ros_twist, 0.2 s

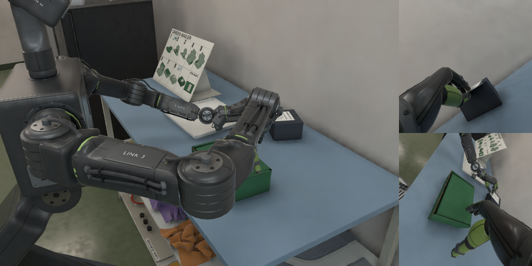R 508 -110 910, 10 -10 -99, 12 99 -9, 96, tips 15 -12 123, 21 105 124, 4 106 125, -13 107 121, -28 104 102. L 719 251 837, 83 -18 -52, -51 10 -85, 0, tips 15 -42 124, 21 -56 126, 4 -58 125, -12 -55 122, -28 -53 109. Base. Camera 171 -850 1437, 22 85 -48, 96 -27 -3

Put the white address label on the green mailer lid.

right_twist: {linear: {x: 0.000, y: 0.000, z: 0.000}, angular: {x: 0.00, y: 0.00, z: 0.00}}
right_gripper: {position: 0.096}
right_thumb: {thumb_x: 0.000, thumb_y: 0.000, thumb_z: 0.000}
right_index: {index_x: 0.000, index_y: 0.000, index_z: 0.000}
right_middle: {middle_x: 0.000, middle_y: 0.000, middle_z: 0.000}
right_ring: {ring_x: 0.000, ring_y: 0.000, ring_z: 0.000}
right_little: {little_x: 0.000, little_y: 0.000, little_z: 0.000}
left_twist: {linear: {x: 0.000, y: 0.000, z: 0.000}, angular: {x: 0.00, y: 0.00, z: 0.00}}
left_gripper: {position: 0.000}
left_thumb: {thumb_x: 0.000, thumb_y: 0.000, thumb_z: 0.000}
left_index: {index_x: 0.000, index_y: 0.000, index_z: 0.000}
left_middle: {middle_x: 0.000, middle_y: 0.000, middle_z: 0.000}
left_ring: {ring_x: 0.000, ring_y: 0.000, ring_z: 0.000}
left_little: {little_x: 0.000, little_y: 0.000, little_z: 0.000}
cmd_vel: {linear: {x: 0.000, y: 0.000}, angular: {z: 0.00}}
